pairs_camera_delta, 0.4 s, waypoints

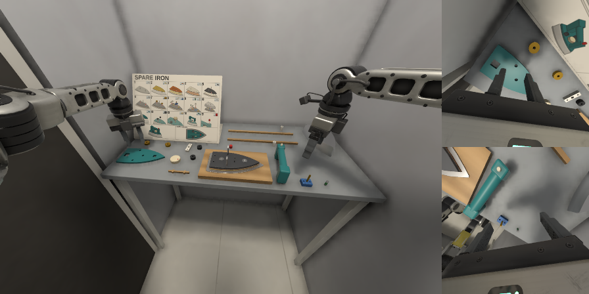R 307 0 489, -1 79 62, 72 -42 55, 99. L -351 -23 608, 0 79 61, 91 -25 32, 40. Base. Camera 413, 0 -79 -61

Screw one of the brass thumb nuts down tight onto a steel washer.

R: position x=+0 y=+0 z=+2 rotation rx=-0.2 ry=+0.0 rz=+0.0 | L: position x=+0 y=+0 z=+3 rotation rx=-0.2 ry=+0.0 rz=+0.0 | base forward=+62 left=+0 turn_left=-0.1
